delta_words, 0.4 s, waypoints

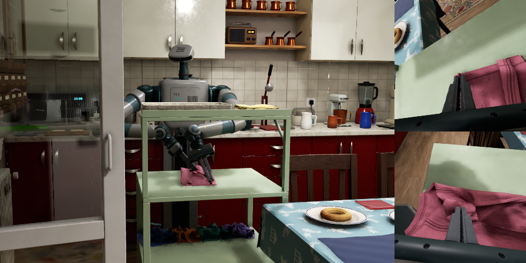R -13 469 2296, 67 74 3, 4 0 -100, 2. L 66 474 2065, 34 78 -53, -93 38 -4, 3. Base. Camera 1301, 0 12 99, 100 -1 0

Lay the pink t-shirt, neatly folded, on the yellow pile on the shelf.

R left 2 tipaway 0 close 1 L up 1 away 1 close 2 B500500500
